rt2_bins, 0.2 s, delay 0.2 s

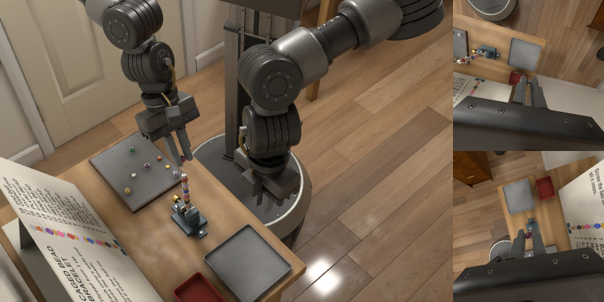R 556 88 248, 19 36 -91, 88 -47 0, 15. L 609 281 277, 0 -1 -100, 40 92 -1, 11. Base. Camera 1091 430 1045, -57 -26 -78, -41 91 0

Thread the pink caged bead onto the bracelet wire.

0 128 128 115 128 128 128 234 128 128 128 128 128 128 254 128 128 128
